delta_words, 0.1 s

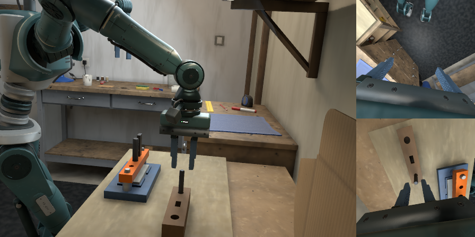R 26 269 674, 0 100 0, -99 0 12, 30. L -242 58 1379, 0 100 0, -56 0 83, 110. Base. Camera 409, 1 23 97, 100 -5 0

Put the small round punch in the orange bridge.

R down 15 away 1 B500500500
